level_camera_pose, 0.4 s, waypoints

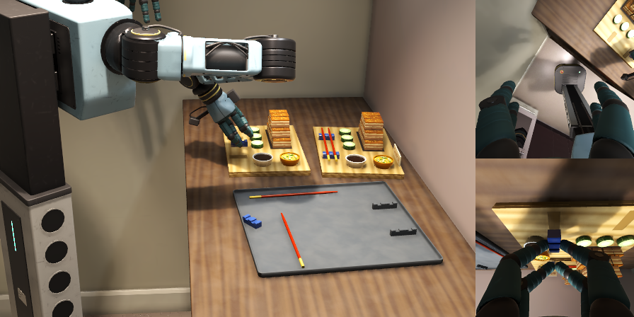R 28 716 1657, 59 81 4, -7 0 100, 12, tips 19 -15 130, 19 14 131, -19 8 128, -19 -7 128. L -265 454 1901, 0 100 0, 65 0 -76, 112, tips 19 66 131, 19 -66 131, -19 -66 131, -19 66 131. Base. Camera 789, 1 43 90, 100 -2 0
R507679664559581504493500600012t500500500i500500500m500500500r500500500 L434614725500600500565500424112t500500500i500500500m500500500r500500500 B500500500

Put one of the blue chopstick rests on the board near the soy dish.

R506679665559581504493500600000t500502500i500496499m500504502r500496502
